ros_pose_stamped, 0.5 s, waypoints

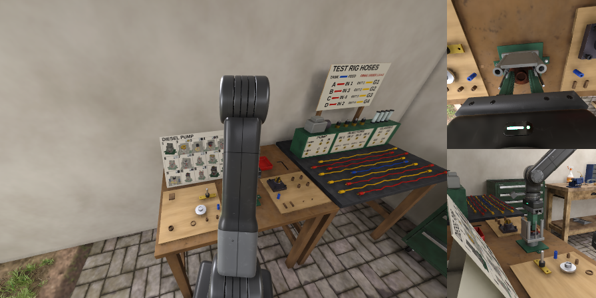R 491 -39 96, 0 0 -100, 37 -93 0, 30. Base. Camera -80 11 700, 83 11 -55, 13 -99 0
pose: {position: {x: 0.4914, y: -0.0386, z: 0.0957}, orientation: {x: 0.982, y: 0.187, z: 0.000, w: 0.000}}
gripper: {position: 0.0297}
base: {forward: 0.0000, left: 0.0000, turn_left: 0.000}

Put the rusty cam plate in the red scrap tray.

pose: {position: {x: 0.4915, y: -0.0387, z: 0.1039}, orientation: {x: 0.982, y: 0.187, z: -0.002, w: 0.000}}
gripper: {position: 0.0000}
base: {forward: -0.0001, left: 0.0001, turn_left: 0.000}
